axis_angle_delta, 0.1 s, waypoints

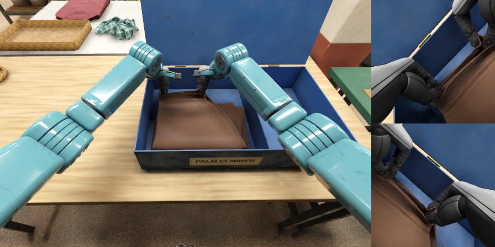R 676 -58 46, -8 16 -98, 99 16 -6, 0, tips 15 38 125, 22 50 126, 6 51 126. L 676 83 46, -6 1 -100, -100 8 6, 0, tips 17 -37 124, 22 -49 125, 3 -47 123. Base. Head 0 52. Camera 158 0 517, 61 0 -79, 0 -100 0

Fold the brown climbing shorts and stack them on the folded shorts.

right position: 0.0 -0.4 -0.2; rotation: -0.43 0.88 -0.22 0.8; gripper: 0.3; thumb: 0.1 -0.2 -0.2; index: -0.1 1.0 0.0; middle: -0.1 1.0 0.0
left position: 0.1 0.4 -0.2; rotation: 0.96 0.04 0.27 0.5; gripper: 0.4; thumb: -0.1 0.2 -0.1; index: -0.1 -1.0 0.0; middle: 0.1 -1.3 0.2
base: 0.0 0.0 0.0
head: 0.0 -0.3
